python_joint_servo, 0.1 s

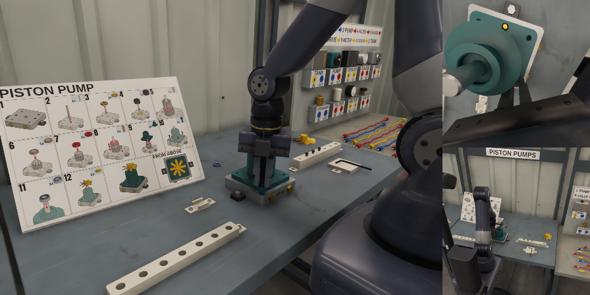R joints -10 24 118 0 37 -113, 361 54 55, 0 0 -100, -84 -54 0, 13. Torso joints 524. Base. Camera -19 519 352, 70 -62 -34, -66 -75 1
arm.servo_j([-0.177, 0.425, 2.060, 0.001, 0.653, -1.966])
arm.gripper.move(0.013)
torso.move(0.524)
base.move(0.000, 0.000, 0.000)

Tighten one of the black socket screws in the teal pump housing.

arm.servo_j([-0.172, 0.424, 2.063, 0.002, 0.651, -2.424])
